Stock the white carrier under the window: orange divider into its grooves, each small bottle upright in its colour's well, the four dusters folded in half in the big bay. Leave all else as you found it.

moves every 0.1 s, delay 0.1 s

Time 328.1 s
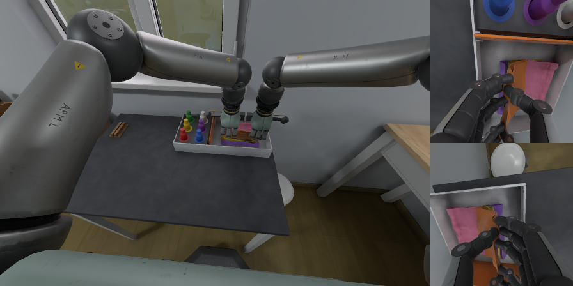C548 R543615367502599515489516402000t500487643i523499643m500503647r477492643e588516304 L512615372502599516511484598000t500513642i523510642m500497646r477508643e455517319 E505548

R500504498499500500500 L499504498
R500504498 L498504498499500500500
R500504498 L498505498
R500504498 L499505498
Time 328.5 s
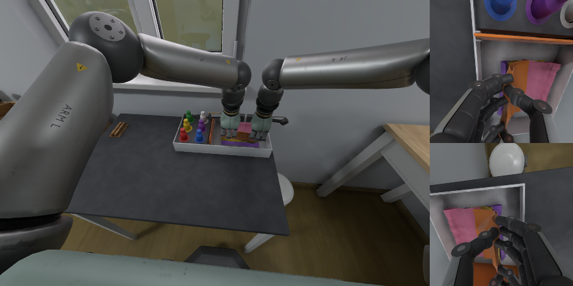C548 R543617367502599514490514402000t500487643i523499643m500503647r477492643e588517305 L512617371502599515511485598000t500513642i523510642m500497646r477508643e455518320 E505548

R500505498499500500500 L499505498
R500505498 L499505498499500500500
R500505498 L498505498
R500505498499500500500 L499504498499500500500
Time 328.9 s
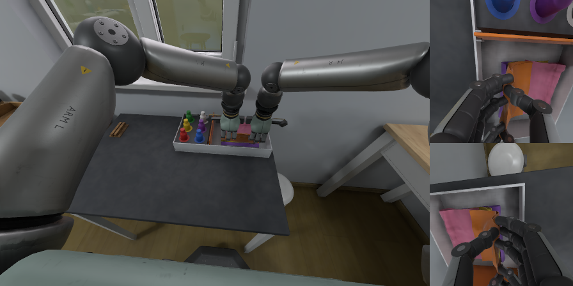C548 R543619366502599513490513401000t500487643i523499643m500503647r477492643e588519305 L512619371501599514511486598000t500513642i523510642m500497646r477508643e455520320 E505548

R500505498 L499504498499500500500
R500504498499500500500 L499505498499500500500
R500505498499500500500 L499506498499500500500
R499505498499501500500 L499505499499500500500
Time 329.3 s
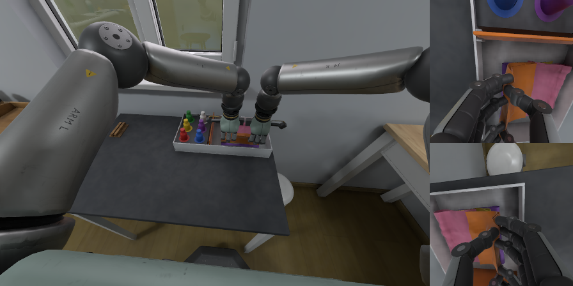C548 R543622366501599512490512401000t500487643i523499643m500503647r477492643e587520306 L512622370501599512511488599000t500513642i523510642m500497646r477508643e456522321 E505548

R499504498499501500500 L498504499499500500500
R500502499499500500500 L498502498499500500500
L499501499
L499500499
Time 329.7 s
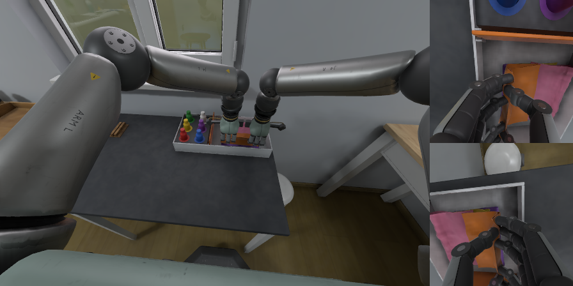C548 R543623366501599510489510401000t500487643i523499643m500503647r477492643e587521307 L512623370501599511512489599000t500513642i523510642m500497646r477508643e456523321 E505548

hold
hold
R500498499r500498499 L499497499r500502499
R500497499t500509496i500504501m500493496r500505501 L499496499t500493497i500493502m500505497r500495501
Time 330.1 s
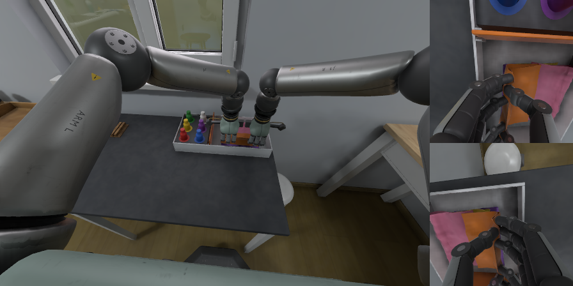C548 R543623366501599510489510401000t500487643i523499643m500503647r477492643e587521307 L512623370501599511512489599000t500513642i523510642m500497646r477508643e456523321 E505548

R500496499t500501500i500513503m500506498r500517503 L499496499t500500501i500482504m500494499r500483503
R500495499t500494502i500518504m500514499r500523504 L499496499t500506503i500473505m500486501r500477504
Rt500492502m500515499r500522503 Lt500508503i500478503m500486500r500478503
Li500485502m500489501
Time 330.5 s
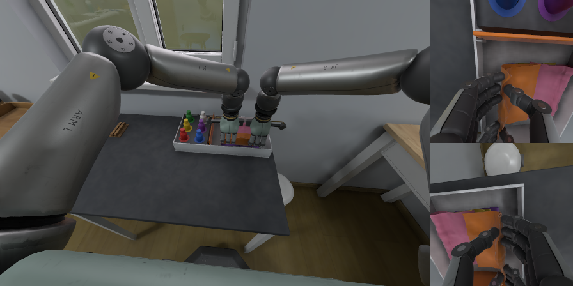C548 R543622366501599510489510401011t500484644i523514646m500513646r477511646e587520306 L512622370501599511511489599012t500516644i523489646m500487646r477489646e456522321 E505548

Rt500496501 Lt500504501m500495500
Ri500502500m500502501
Li500499500
hold
Rm500499500
hold
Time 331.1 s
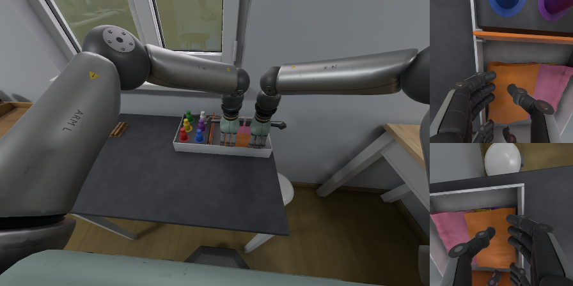C548 R543622366501599510489510401020t500480645i523518646m500518647r477518647e587520306 L512622370501599511511489599020t500520645i523482647m500482647r477482647e456522321 E505548

R499499499
R499498499 L499497499
R499495498 L499494499
R500491498 L499490498
R500488498 L498486497
R500484498 L497480497e501487495
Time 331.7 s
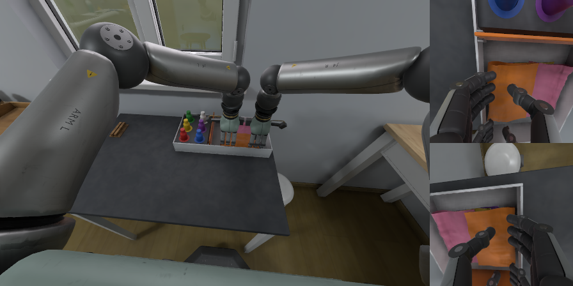C548 R543620365501599510489510401020t500480645i523518646m500518647r477518647e587519305 L512619370501599511512489599020t500520645i523482647m500482647r477482647e455520320 E505548

R500480497 L497476497t500502500i500498500m500498500r500498500e500485494
R501477495 L493474493t500505500i500495500m500495500r500496500
R501475492t500498500i500502500m500502500r500502500 L488474489t500502500i500498500m500498500r500499500
R502477488t500495500i500506500m500505500r500505500 L484477485499499500500t500504500i500496500m500496500r500496500
